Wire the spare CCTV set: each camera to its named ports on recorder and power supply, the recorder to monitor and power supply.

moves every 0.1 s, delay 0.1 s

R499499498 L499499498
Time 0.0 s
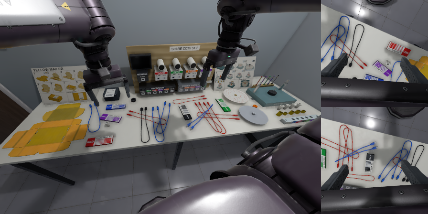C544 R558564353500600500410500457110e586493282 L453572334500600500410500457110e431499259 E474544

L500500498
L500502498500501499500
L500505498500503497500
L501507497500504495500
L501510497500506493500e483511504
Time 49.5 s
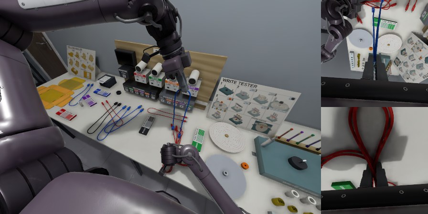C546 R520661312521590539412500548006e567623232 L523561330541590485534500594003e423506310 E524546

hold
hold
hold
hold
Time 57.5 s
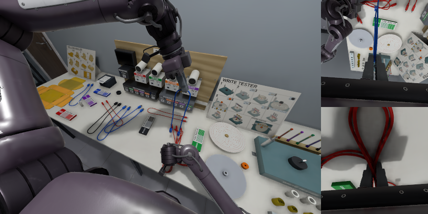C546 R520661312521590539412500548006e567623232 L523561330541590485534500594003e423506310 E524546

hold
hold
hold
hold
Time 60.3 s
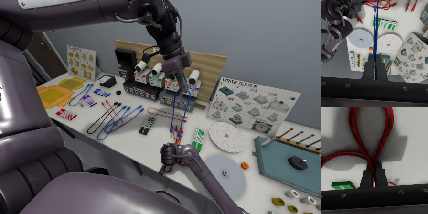C546 R520661312521590539412500548006e567623232 L523561330541590485534500594003e423506310 E524546

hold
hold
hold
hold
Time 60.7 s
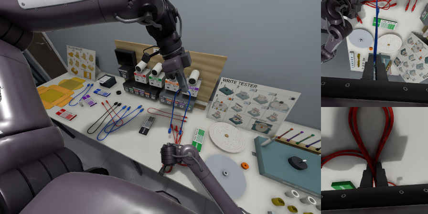C546 R520661312521590539412500548006e567623232 L524561330541590485534500594003e423506310 E524546

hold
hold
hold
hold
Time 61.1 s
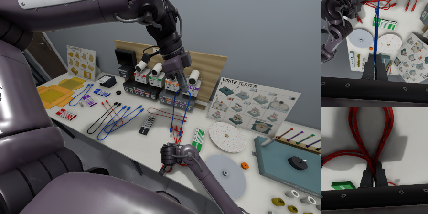C546 R520661312521590539412500548006e567623232 L524561330541590485534500594003e423506310 E524546

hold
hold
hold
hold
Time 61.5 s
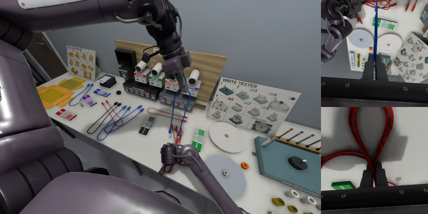C546 R520661312521590539412500548006e567623232 L524561330541590485534500594003e423506310 E524546

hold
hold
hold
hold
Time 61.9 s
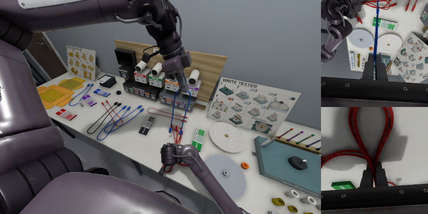C546 R520661312521590539412500548006e567623232 L524561330541590485534500594003e423506310 E524546

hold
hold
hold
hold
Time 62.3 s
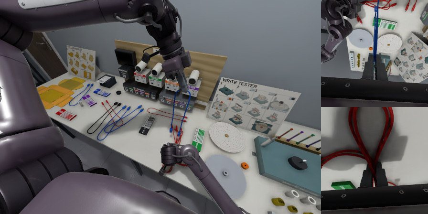C546 R520661312521590539412500548006e567623232 L523561330541590485534500594003e423506310 E524546

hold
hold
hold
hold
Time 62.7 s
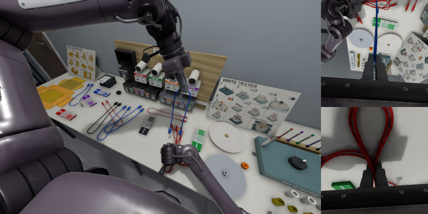C546 R520661312521590539412500548006e567623232 L524561330541590485534500594003e423506310 E524546

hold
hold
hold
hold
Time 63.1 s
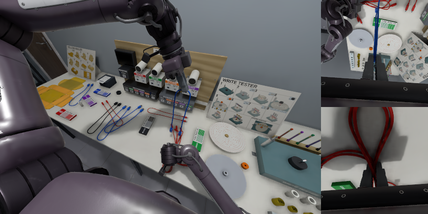C546 R520661312521590539412500548006e567623232 L524561330541590485534500594003e423506310 E524546

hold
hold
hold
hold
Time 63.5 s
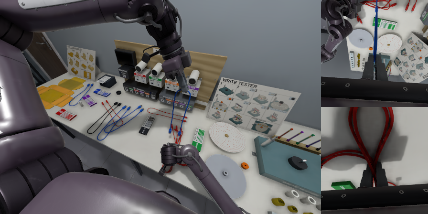C546 R520661312521590539412500548006e567623232 L524561330541590485534500594003e423506310 E524546

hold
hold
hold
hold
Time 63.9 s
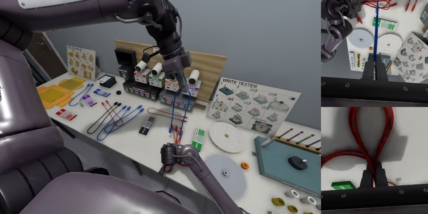C546 R520661312521590539412500548006e567623232 L524561330541590485534500594003e423506310 E524546

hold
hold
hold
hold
